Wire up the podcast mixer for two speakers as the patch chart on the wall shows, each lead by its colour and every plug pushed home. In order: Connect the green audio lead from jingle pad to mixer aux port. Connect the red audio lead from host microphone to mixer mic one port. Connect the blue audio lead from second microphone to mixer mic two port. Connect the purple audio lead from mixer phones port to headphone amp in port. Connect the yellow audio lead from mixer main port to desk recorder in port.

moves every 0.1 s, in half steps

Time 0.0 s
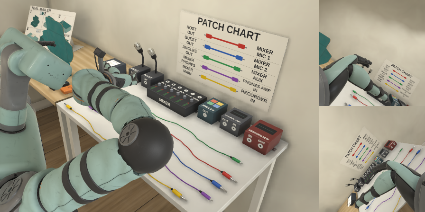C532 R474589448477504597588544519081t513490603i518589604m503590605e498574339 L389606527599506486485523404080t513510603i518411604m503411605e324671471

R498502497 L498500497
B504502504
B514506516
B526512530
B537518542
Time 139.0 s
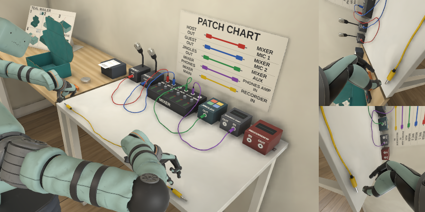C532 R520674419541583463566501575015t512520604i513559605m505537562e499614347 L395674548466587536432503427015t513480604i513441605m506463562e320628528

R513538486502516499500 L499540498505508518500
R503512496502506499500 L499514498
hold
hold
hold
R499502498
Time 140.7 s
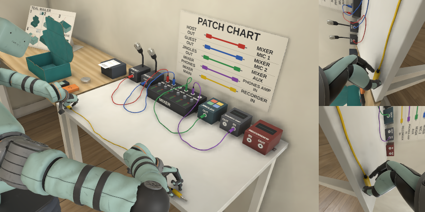C532 R522688417539583461571500571015t512520604i513559605m505537562e499622349 L394688547461583540429500430015t513480604i513441605m506463562e322637526

R497514499 L499514498
hold
Rt501504500i501496500
Rt502510498i502490498m500500498
Rt502515497i502485496m500500497 Lt501497500i500502500
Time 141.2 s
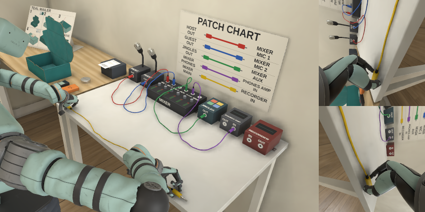C532 R522688417540583461571500571009t512525603i513556605m505537561e499623349 L395688547461583540429501430015t511480604i512441605m506463562e323638526

Lt501495500i500504500
Rm500500497
Rt501504499i501495499m500500497 Lt502495500i501505500
Ri501494499 Lt502496500i501506500
Rm500500497 Lt502496500i501506500
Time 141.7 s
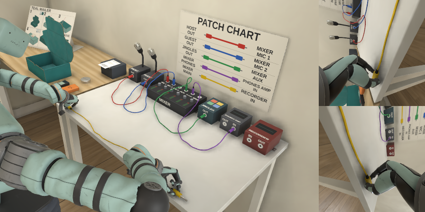C532 R522688417539583461570500571003t513529603i513551604m506537557e499623350 L395688547461583541429501430009t512475604i512443606m506463562e323638526

Rt501505499 Lt501495500i501507500
Li501508499
Rt501506499i501493499m500500498 Lt501495500i501509499
Lt501495500i502510499
Li501509499
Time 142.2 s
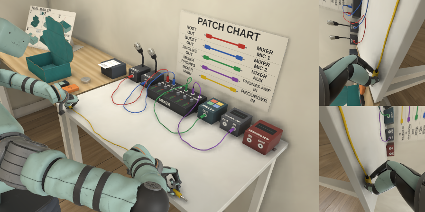C532 R522688417540583461570500571003t513529603i513551605m506537554e499623350 L395688547461583541429501430003t512470605i512446607m506463562e323638526

Rt501508498i501492497m500501499 Lt501498499i501507498
R501506497498500501500 Lt501494497i502511496m500500499
Lt501490496i502515495m500500497
Lt501489496
Lm500500497
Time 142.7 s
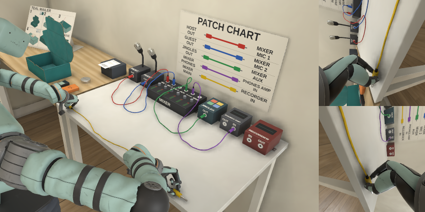C532 R522688417539583461570500571003t513529603i513551604m506538553e499623350 L395688548461583541429501430001t512469604i513448606m506463559e323638526

Lm500500497
hold
L497506499m500500497
R499500498 L497500499
R499494498 L497492499
R499480498t501506498i501493498 L499476498t501492498i502512496m500500498
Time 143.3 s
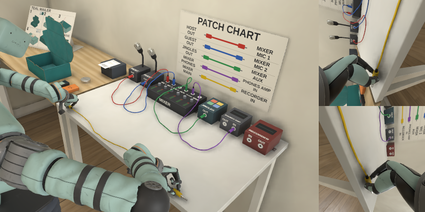C532 R522687417539583461570501571003t513529603i513551604m506538553e499623349 L395687548461583540429500430001t512470604i513449606m506463555e322637526

R496468500t501503499i501496499 L502462495t501495499i502508498
R490456508t500502500i500497500m500500501e503472505 L510448490499500498500t501495499i501507498
R489446513500498500500m500499502 L519440489498498497500i501506498m500500501
R487456521500488500500 L522448495495494487500
R487472526500478500500t501504499m500500502 L522462499488488475500
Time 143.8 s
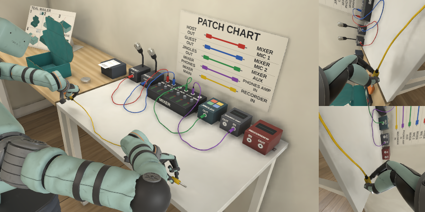C532 R519675421542583463566500575004t513528604i513551605m506537555e500617350 L399673546466587536431503428003t513471605i513449606m506463555e325632528

R487482526500472500500 L525468500487486468500
R487486526500470500500 L528468501487486468500
R486488528500468500500 L530468501488488470500
R487488530501466502500 L532468500489488467500e506490503
R488490532501468502500 L530470501489486467500
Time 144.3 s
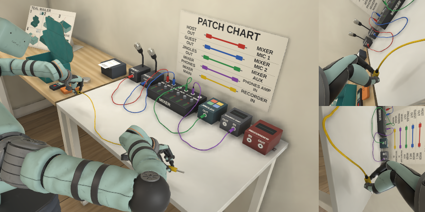C532 R516671430550583477540501591003t513528604i513551605m506537556e499614348 L409664546491597522444513418003t513471605i513449606m506463555e325629529

R487490530500468500500t500505499i501494499 L530470501487486468500t501493498m500500501
R487490530501468502500t500504499i501495499 L530470501487488468500
R487490530501468502500t500505499 L530470500489488467500
R487490530501466502500t501506498i501494498m500500499 L530470500489486467500t501492498i501508498
R488488532501466502500t501508498i501493498 L530472501488486470500t501493498i501507498m500500499
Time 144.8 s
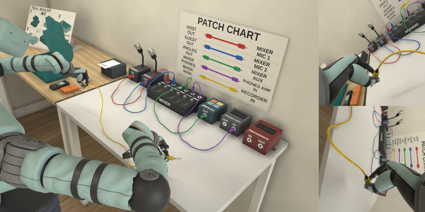C532 R513668440554584494510501599003t513528604i513551605m506537555e499613348 L418655546518598510460517410002t513471605i513449606m506463556e327630529

R488488532501468502500t501509497i501492497m500500498 L530472501488488470500t501492498i501508498
R487490530501468502500t501507498i501493498 L530472500489488467500t501491497i501509497
R487490530500468500500t500504499i500496499 L530472500489486467500t501490497i501510497m500499498
R487490530500468500500m500500501 L531470499489486467500t501489496i502511496
R487490530501468502500e504488519 L531472499489488467500t501488496i502512496
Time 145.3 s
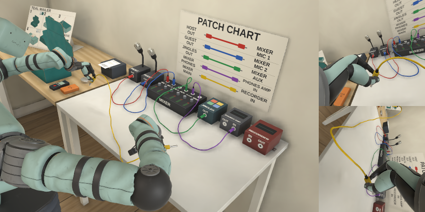C532 R510665449553584510479502598003t513528604i513551605m506537554e500612351 L429646546546589504477516404002t513470604i513449606m506462554e330633530

R488490532501466502500i501494498 L530472500489488467500m500500499
R487490530501466502500i501495499 L530472500487488468500
R487490530501468502500m500500501 L531474499487486468500
R488488532500468500500 L531474499489486467500
R490490531500468500500t501505498i501495498 L531472499489486467500
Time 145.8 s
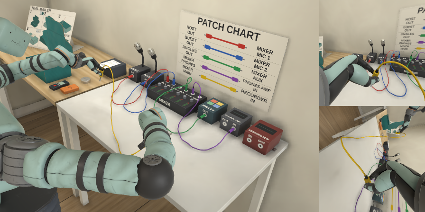C532 R507661459546585526450501587003t513528604i513551606m506537556e501609356 L438638547570571501493509401002t512470604i513449606m506462553e336638529

R490490531501468502500t501506498i501493497 L531472499489486467500
R488490532501468502500t501507498m500500499 L530474497490488469500
R490492524502472499500t501508498i501492498m500500498 L524478498491490475500
R491492517502480499500t501510497i501491497 L517484497494492481500
R493496508500490500500m500500498 L508492498496496489500t502492498i501508498
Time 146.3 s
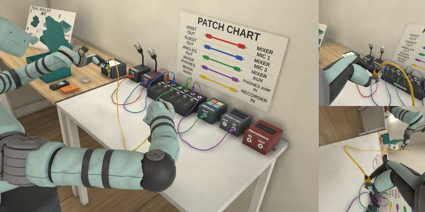C532 R504658466538585536431500572002t513529604i513551605m506537554e502611362 L446631546585553503504500400002t512470604i513449606m506462553e343643528

Rt501506498i501493498 Lt502495499i501505499
Rt500503499i500496499 Lt502494498m500500502
Rm499500501 Lt501494498i501506498
Rt500504499m499500502 Lm500501502
hold
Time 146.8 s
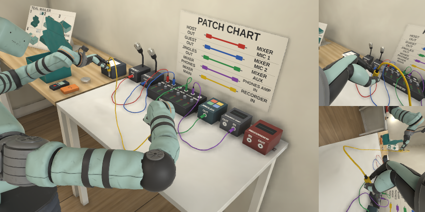C532 R504658466538585536430500572003t513528604i513551605m505537554e502611363 L446631547585553503504500400002t513471604i513448606m506463555e343643528

hold
hold
hold
L499500498
Ri501496499m500500501
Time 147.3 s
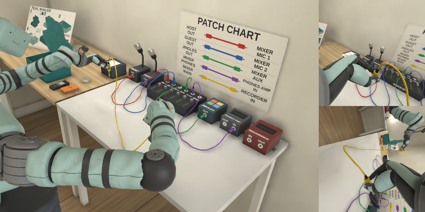C532 R504658466538585536430500572003t513528604i513551605m505537555e502611363 L446631547585553503504500400002t513471604i513448606m506463555e344643528

hold
B501499500
B505494500
B511486500
B518477500
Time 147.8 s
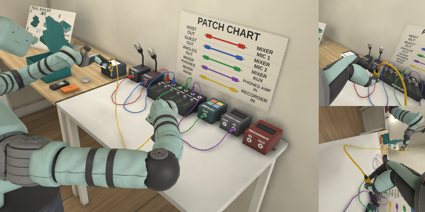C532 R508658466538585536430501572003t513528604i513551605m505537556e506612362 L450631546585552503504499400002t513471604i513448606m506463555e347643527

B525469500
B531461501
B535456501
B538453500
B540451500
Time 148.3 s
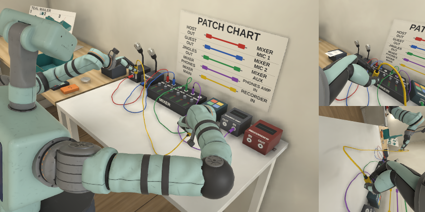C532 R536659463538585536430500572003t513528604i513551605m505537556e534612359 L477631543585553503504500400002t513471604i513448606m506463555e375643524

B540450501
B539452500
B536455500
B532459500
B527465500
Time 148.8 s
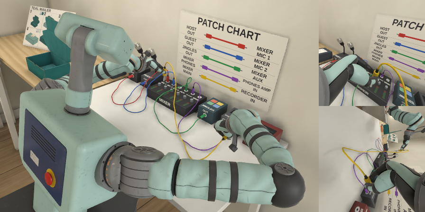C532 R571658457538585537430500572003t513528604i513551605m505537556e566609352 L512630538585553504504500400002t513471604i513448606m506463555e405642520

B522473500
B515482500
B508491500
hold
hold
